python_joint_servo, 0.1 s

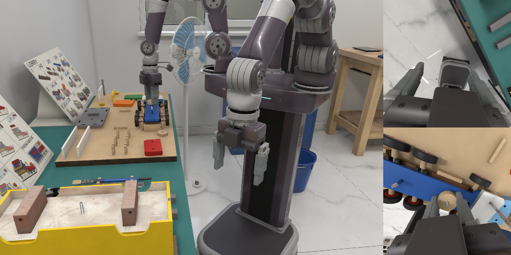R joints 56 8 40 116 1 16 -44, 214 -412 93, 0 0 -100, -21 -98 0, 36. L joints -1 39 14 82 0 44 1, 523 184 125, 0 0 -100, 0 -100 0, 94. Torso joints 708. Base. Camera 1049 458 483, -72 -57 -40, -62 79 1
right.servo_j([0.971, 0.140, 0.703, 2.026, 0.012, 0.272, -0.769])
right.gripper.move(0.036)
left.servo_j([-0.009, 0.689, 0.253, 1.431, 0.000, 0.770, 0.009])
left.gripper.move(0.094)
torso.move(0.708)
base.move(0.000, 0.000, 0.000)

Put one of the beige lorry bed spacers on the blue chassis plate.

right.servo_j([0.968, 0.161, 0.720, 2.016, 0.015, 0.245, -0.769])
right.gripper.move(0.030)
base.move(0.000, 0.000, 0.001)
